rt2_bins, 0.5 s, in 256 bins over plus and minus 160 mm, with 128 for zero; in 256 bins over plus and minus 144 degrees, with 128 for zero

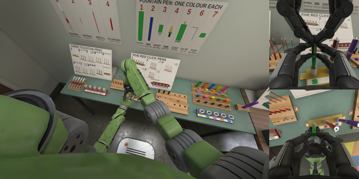R 506 140 150, 0 0 -100, -17 -99 0, 9, tips 18 -12 147, 18 13 146, -18 6 144, -18 -6 144. L 518 137 102, 99 -15 -2, -15 -99 0, 10, tips 18 13 146, 18 -13 146, -18 -13 146, -18 13 146. Base. Camera 99 16 840, 51 11 -86, 22 -98 0

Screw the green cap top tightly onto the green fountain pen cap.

0 137 138 128 128 128 77 255 128 128 128 128 128 128 128 128 128 128 128 128 128 128 128 128 128 128 255 128 128 128 128 128 128 128 128 128 128 128 128 128 128 128
